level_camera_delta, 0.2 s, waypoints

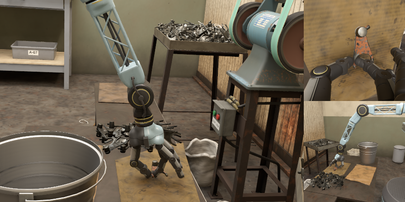R 49 621 1126, 21 98 0, 98 -21 1, 0, tips 0 -13 174, 30 94 177, 0 10 177, -30 94 177. Camera 1071, 2 31 95, 100 -8 0

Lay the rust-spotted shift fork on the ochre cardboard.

R500500500500500500500t500499500i500500500m500499500r500500500
